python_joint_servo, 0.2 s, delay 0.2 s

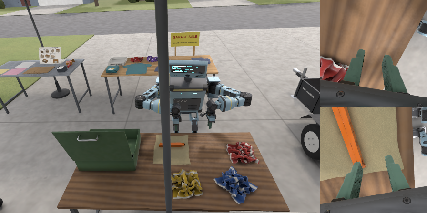R joints 123 34 -95 116 -86 86 -9, 426 -114 156, 0 0 -100, -100 -2 0, 38. L joints 122 44 -91 121 -86 91 -7, 424 171 178, 4 0 -100, -99 -12 -4, 30. Torso joints 417. Base. Camera 1727 -137 1265, -83 -7 -56, -5 100 -5
right.servo_j([2.139, 0.594, -1.666, 2.028, -1.493, 1.502, -0.163])
right.gripper.move(0.038)
left.servo_j([2.124, 0.773, -1.580, 2.115, -1.505, 1.581, -0.114])
left.gripper.move(0.030)
torso.move(0.417)
base.move(0.000, 0.000, 0.000)

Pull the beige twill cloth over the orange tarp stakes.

right.servo_j([2.198, 0.575, -1.644, 2.068, -1.426, 1.522, -0.106])
left.servo_j([2.124, 0.674, -1.564, 2.102, -1.465, 1.596, -0.138])
torso.move(0.416)
